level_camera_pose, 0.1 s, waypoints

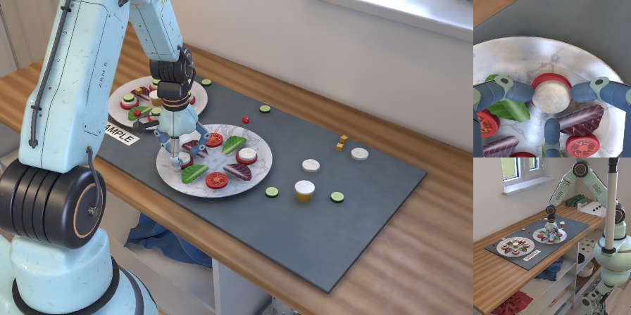R -143 792 994, 1 100 1, 10 -1 99, 44, tips 0 -30 133, 26 15 133, -26 15 133. Base. Camera 829, -1 63 78, 100 2 0
R464698498501600501510499599044t500500500i500500500m500500500 B500500500

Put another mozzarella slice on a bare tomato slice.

R467695498501600501510499599047t500499500i501500500m498501501
